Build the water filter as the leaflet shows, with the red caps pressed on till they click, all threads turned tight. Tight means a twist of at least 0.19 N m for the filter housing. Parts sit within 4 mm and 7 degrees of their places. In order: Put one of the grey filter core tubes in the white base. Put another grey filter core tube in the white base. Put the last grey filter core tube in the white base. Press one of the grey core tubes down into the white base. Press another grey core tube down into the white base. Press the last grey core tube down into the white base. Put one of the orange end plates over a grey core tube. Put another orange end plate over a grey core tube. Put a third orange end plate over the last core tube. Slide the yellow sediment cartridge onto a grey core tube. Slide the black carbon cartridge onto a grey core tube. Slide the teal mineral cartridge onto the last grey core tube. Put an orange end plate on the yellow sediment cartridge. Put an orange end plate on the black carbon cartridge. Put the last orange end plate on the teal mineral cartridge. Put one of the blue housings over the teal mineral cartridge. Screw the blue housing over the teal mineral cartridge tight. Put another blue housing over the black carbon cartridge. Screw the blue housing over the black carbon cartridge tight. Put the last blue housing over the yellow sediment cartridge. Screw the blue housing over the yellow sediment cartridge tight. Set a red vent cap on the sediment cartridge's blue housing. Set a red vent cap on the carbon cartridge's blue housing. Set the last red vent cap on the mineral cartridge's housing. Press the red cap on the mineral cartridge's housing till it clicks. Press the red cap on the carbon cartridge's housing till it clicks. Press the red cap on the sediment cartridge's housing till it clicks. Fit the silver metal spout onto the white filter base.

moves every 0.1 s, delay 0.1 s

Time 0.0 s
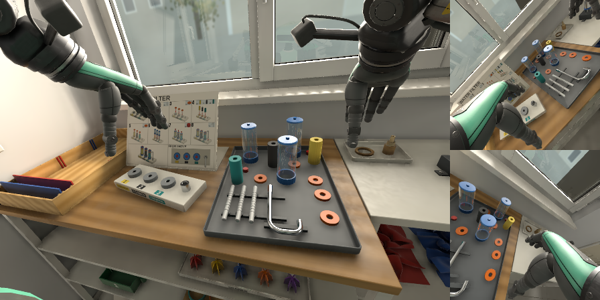C529 R554542334500600501550499587096t515488623i521606624m504606625r487607622l472604602e587527247 L454534331500600500450500413096t515512623i521394624m504394625r487393622l472396602e383540284 E530516

hold
E509502
E533508
E567516
E601524
E625529
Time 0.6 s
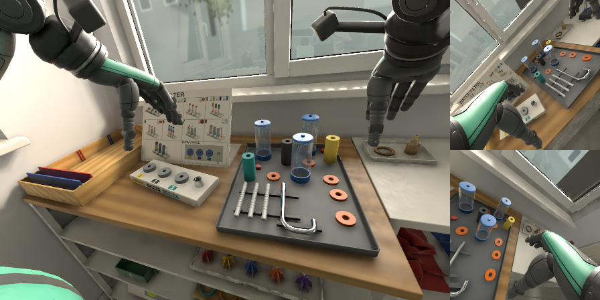C529 R565541328500600501558499581096t515488623i521606624m504606625r487607622l472604602e589527238 L465533335500600500442500419096t515512623i521394624m504394625r487393622l472396602e389539295 E536518

E635531
E627529
E604524
E568516
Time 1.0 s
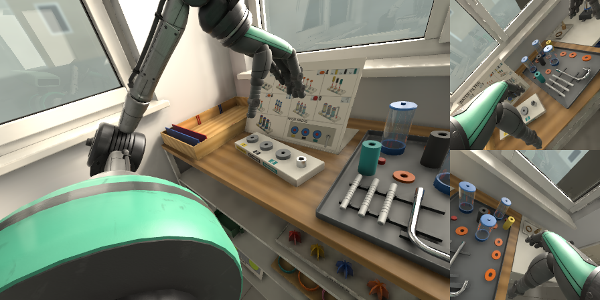C530 R607541281501600500591499541096t515488623i521606624m504606625r487607622l472604602e583526191 L524533337500600500409500459096t515512623i521394624m504394625r487393622l472396602e439539341 E566525

hold
hold
hold
hold
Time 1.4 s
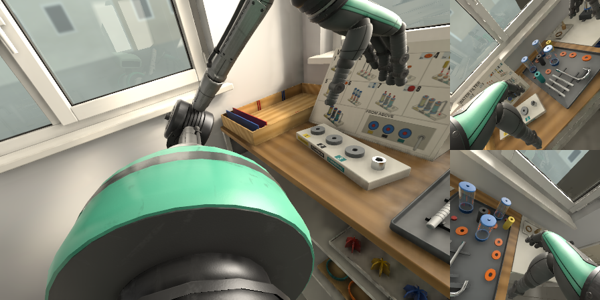C530 R617541254501600500598499518096t515488623i521606624m504606625r487607622l472604602e572526172 L550533328500600500402500482096t515512623i521394624m504394625r487393622l472396602e468539352 E580528

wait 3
E492501
E474502
E449504
E420505
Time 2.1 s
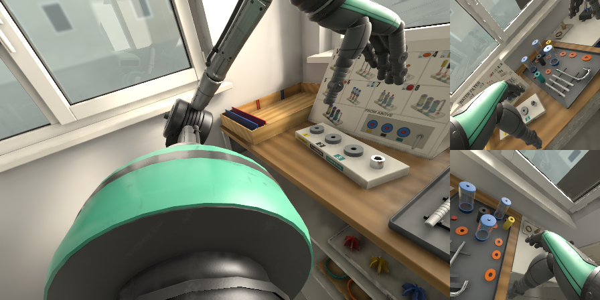C530 R617541256501600500598499521096t515488623i521606624m504606625r487607622l472604602e574526174 L547532329500600500402500480096t515512623i521394624m504394625r487393622l472396602e465538351 E578528

E393507
E369509
E348511
E333512
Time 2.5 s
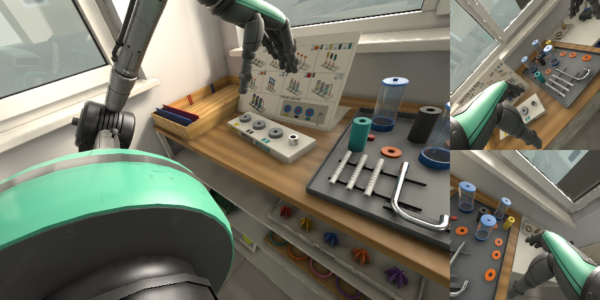C537 R597538300501600501582499557096t515488623i521606624m504606625r487607622l472604602e589523207 L505530341500600500417500444096t515512623i521394624m504394625r487393622l472396602e420536329 E556530

E322513
E318513
E319513
E326512
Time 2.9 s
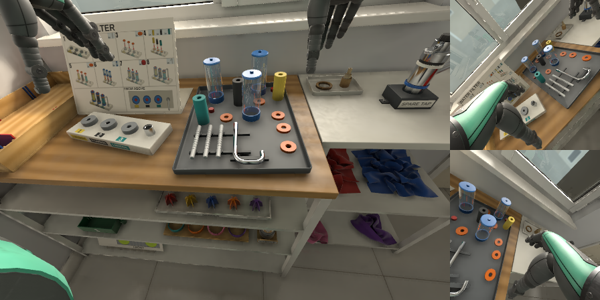C546 R525535347500600501526499597096t515488623i521606624m504606625r487607622l472604602e579520272 L429527318500600500474500403096t515512623i521394624m504394625r487393622l472396602e372533254 E515533

E338511
E356510
E378508
E404507
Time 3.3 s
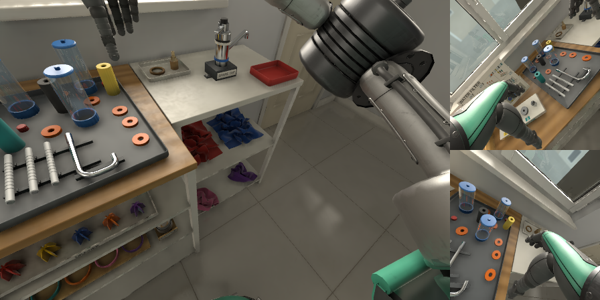C548 R443535338500600501459499591096t515488623i521606624m504606625r487607622l472604602e532520313 L386526255500600500541500409096t515512623i521394624m504394625r487393622l472396602e383532169 E475535

E433505
hold
hold
hold
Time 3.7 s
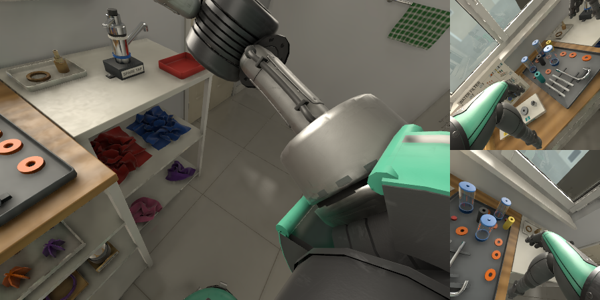C546 R409535313499600500431499573096t515488623i521606624m504606625r487607622l472604602e502521320 L383527216500600500569500427096t515512623i521394624m504394625r487393622l472396602e408533134 E456537

hold
hold
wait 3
Rr500497501
Ri501500500m501500500r500476499l501488505
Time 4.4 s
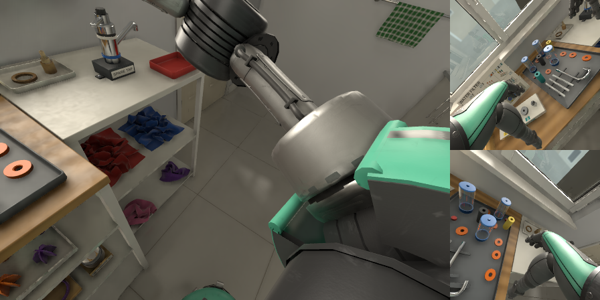C546 R407535311499600500430499571096t515488623i521606624m504606625r487607622l472604602e500521320 L383527214500600500570500429096t515512623i521394624m504394625r487393622l472396602e410533133 E455537

Ri502500500m502500500r501442481l505457504
Ri502500500r502441455l507438480
Rr503463450l505451456
Rl503479459
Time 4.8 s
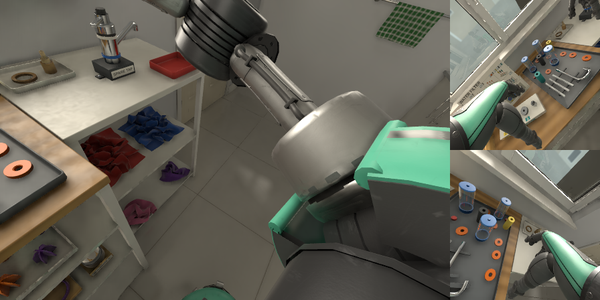C546 R407535311499600500430499571096t515488623i523605624m506606625r489543590l477547595e500521320 L383527214500600500570500429096t515512623i521394624m504394625r487393622l472396602e410533133 E455537

Rr501499489l501498478
Rl500501492
Rr500500498
R500501500r500501496l500501497
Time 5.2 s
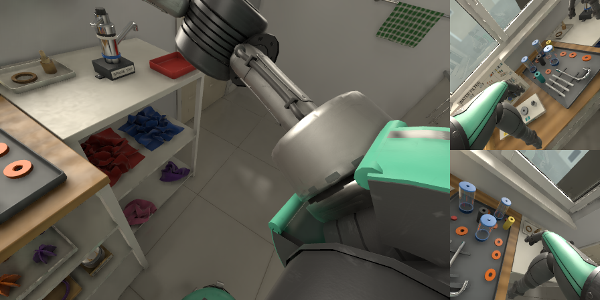C546 R407535311499600500430499571096t515488623i523606624m506606625r490539570l479539562e500521320 L383527214500600500570500429096t515512623i521394624m504394625r487393622l472396602e410533133 E455537

Re502498500 L500501500e503497497
Rr500500498e503495499 Le505494495
Re504492498 Le507491493
Re505492498 Le507490492
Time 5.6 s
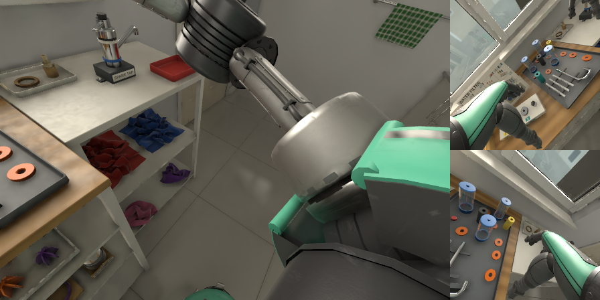C546 R406538312499600501430499571096t515488623i523606624m506606625r490540566l479539559e500522321 L382530215500600500570500429096t515512623i521394624m504394625r487393622l472396602e410534132 E455537

R500502500e506490498 Le509488492
Re506489497 L499501500e509486491
Re506488497 Le510484490
Re506487497 Le510483491
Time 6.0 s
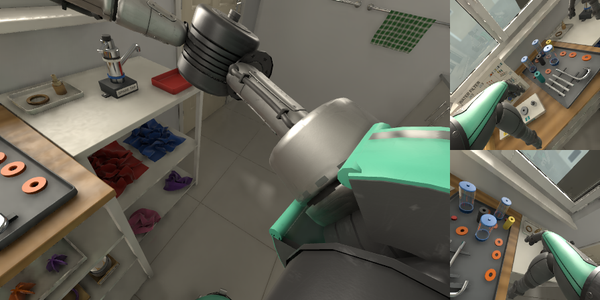C544 R403547315499600501429499571096t515488623i523606624m506606625r490540566l479539559e498527323 L380539217500600500570499429096t515512623i521394624m504394625r487393622l472396602e411539132 E455537

R501501500e506489497 Le509485492
R501500500e506487496 Le509484492
Re506485496 Le509481491
Re505487496 L500500500e509481492
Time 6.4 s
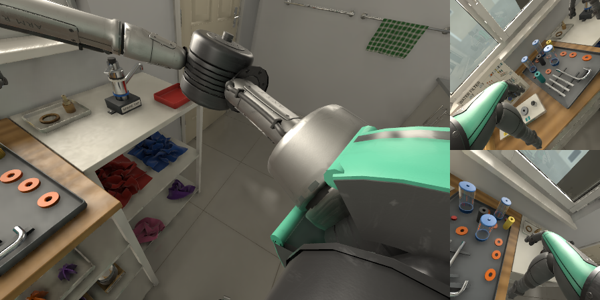C543 R400557318499600501429499571096t515488623i523606624m506606625r490540566l479539559e497532324 L377549220500600500570500429096t515512623i521394624m504394625r487393622l472396602e412542131 E455537

Re505488496 Le508482493
Re505486496 Le508481493
R500500500e504486496 Le507482494
Re504488496 L500500500e506483494
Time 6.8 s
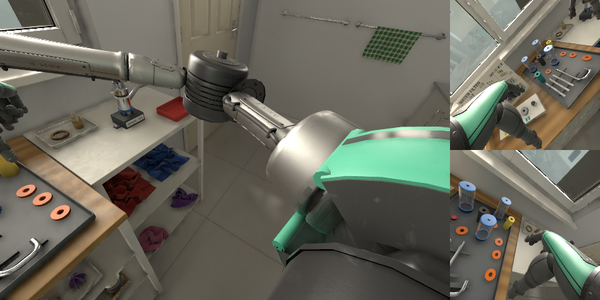C541 R397567321499600501429499570096t515488623i523606624m506606625r490540566l479539559e496536326 L374559223500600500571499429096t515512623i521394624m504394625r487393622l472396602e413544131 E455537

R501499500e504488496 Le506482495
Re503489496 Le505484495
R501499500 L500500499
Re501495499 L500499500e502493498
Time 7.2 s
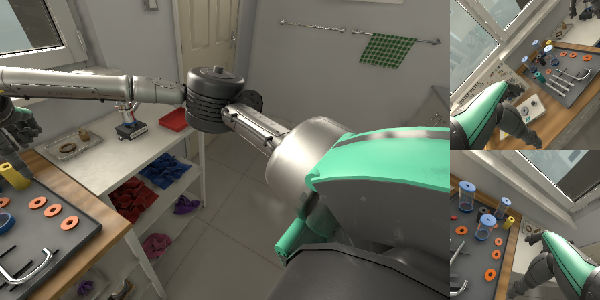C540 R394575323500600501429499570096t515488623i523606624m506606625r490540566l479539559e495539326 L371567225500600500571500429096t515512623i521394624m504394625r487393622l472396602e413545131 E455537

Le501495499
hold
hold
hold
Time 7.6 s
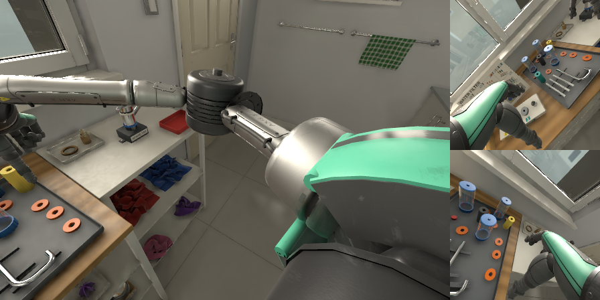C540 R394577323499600500429499570096t515488623i523606624m506606625r490540566l479539559e495539326 L371569225500600500571499429096t515512623i521394624m504394625r487393622l472396602e413545131 E455537

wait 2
B500501501
B502503507
B504508518
L499500499 B507514530
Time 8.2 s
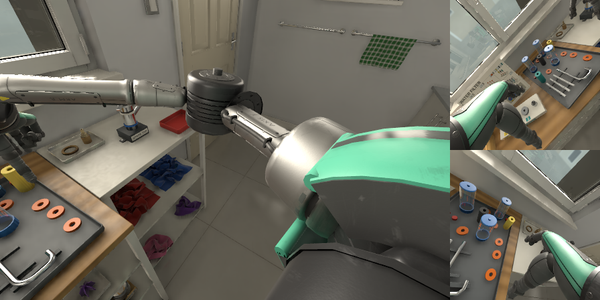C540 R394576323499600500429499570096t515488623i523606624m506606625r490540566l479539559e495539326 L371568225500600500571500429096t515512623i521394624m504394625r487393622l472396602e413545130 E455537

B509521541
B511526552
B512530561
B513533568
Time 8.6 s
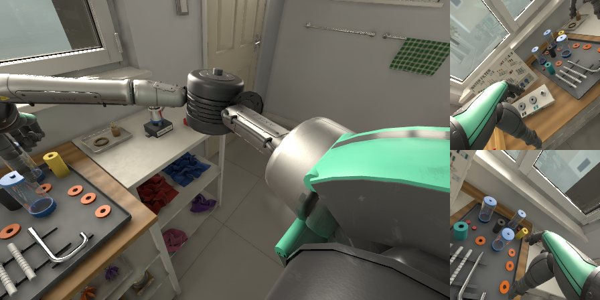C540 R394576323499600500429499570096t515488623i523606624m506606625r490540566l479539559e495539326 L371568225500600500571500429096t515512623i521394624m504394625r487393622l472396602e413545130 E455537

B514536574
B515539579
B516541583
B516541584
